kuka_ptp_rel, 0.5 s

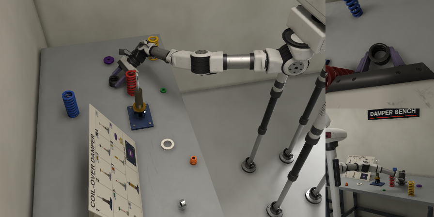R joints 17 86 111 52 139 72 -101, 911 -398 801, 80 19 -57, 23 -97 0, 53. Torso joints 601. Base. Camera 1057 861 1937, -20 -65 -73, -95 30 0

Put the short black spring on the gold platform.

PTP_REL {A1 -3.13, A2 4.62, A3 -1.89, A4 6.70, A5 -1.86, A6 3.99, A7 1.16}
GRIP(41.6)
